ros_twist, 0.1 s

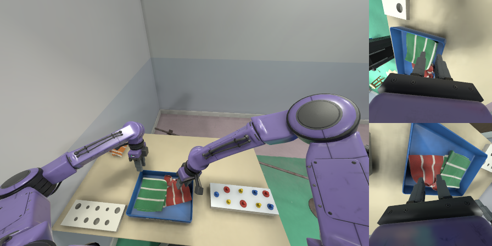R 349 27 921, -15 31 -94, -45 83 34, 31. L 419 243 936, -33 -3 -94, 94 -3 -33, 26. Base. Head 3 44. Camera 133 4 1535, 72 4 -70, 5 -100 0

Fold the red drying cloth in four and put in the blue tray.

right_twist: {linear: {x: 0.014, y: 0.023, z: -0.019}, angular: {x: 0.24, y: -0.04, z: -0.57}}
right_gripper: {position: 0.031}
left_twist: {linear: {x: 0.000, y: 0.000, z: 0.000}, angular: {x: 0.00, y: 0.00, z: 0.00}}
left_gripper: {position: 0.026}
cmd_vel: {linear: {x: 0.000, y: 0.000}, angular: {z: 0.00}}
head: {pan: 0.00, tilt: 0.00}
